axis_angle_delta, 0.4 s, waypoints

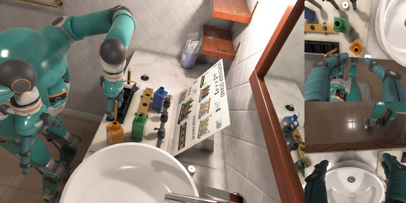R 283 -336 239, 0 0 -100, 0 100 0, 126, tips 0 -75 146, 12 74 147, -12 74 147. L 419 -120 216, 0 5 -100, 1 -100 -5, 38, tips 0 31 146, 12 -24 146, -12 -24 146. Base. Camera 583 -647 773, -5 73 -68, 98 18 12

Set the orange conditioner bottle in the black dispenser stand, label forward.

right position: 0.0 0.0 0.0
left position: 0.6 -0.5 -4.9; rotation: 0.36 -0.62 0.70 0.1; gripper: 3.7; thumb: 0.0 -0.3 0.0; index: 0.0 -0.2 0.0; middle: 0.0 -0.2 0.0
base: 0.0 0.0 0.0
